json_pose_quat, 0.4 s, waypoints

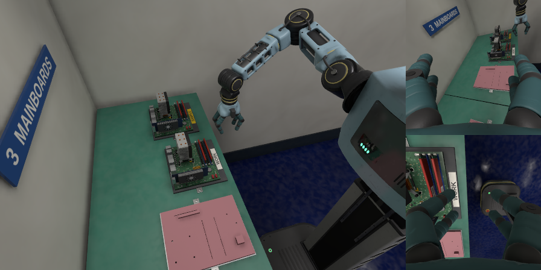R 328 -439 144, -2 1 -100, -100 0 2, 50, tips 19 -33 131, 19 33 131, -19 33 131, -19 -32 131. L 425 223 417, 38 -91 -18, -88 -30 -36, 112, tips 19 66 131, 19 -66 131, -19 -66 131, -19 66 131. Base. Camera 611 205 813, -18 -67 -72, -96 27 -1
{"right": {"position": [0.328, -0.439, 0.144], "rotation": [0.006, 0.707, -0.707, -0.011], "gripper": 0.050, "thumb": [0.019, -0.033, 0.131], "index": [0.019, 0.033, 0.131], "middle": [-0.019, 0.033, 0.131], "ring": [-0.019, -0.032, 0.131]}, "left": {"position": [0.425, 0.223, 0.417], "rotation": [0.249, 0.551, -0.536, 0.589], "gripper": 0.112, "thumb": [0.019, 0.066, 0.131], "index": [0.019, -0.066, 0.131], "middle": [-0.019, -0.066, 0.131], "ring": [-0.019, 0.066, 0.131]}, "base": [0.000, 0.000, 0.000]}

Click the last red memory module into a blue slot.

{"done": true}
